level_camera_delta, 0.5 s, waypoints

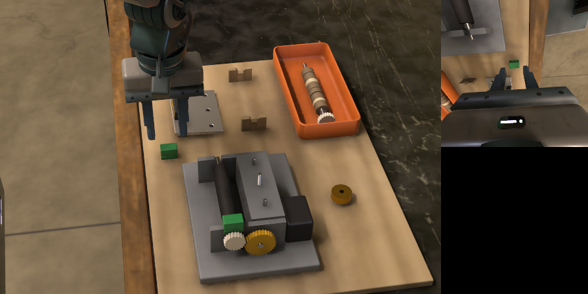R -84 715 829, 1 100 0, -99 1 -15, 37. Base. Camera 784, 0 67 74, 100 0 0

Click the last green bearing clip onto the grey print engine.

R501533499 B500500500
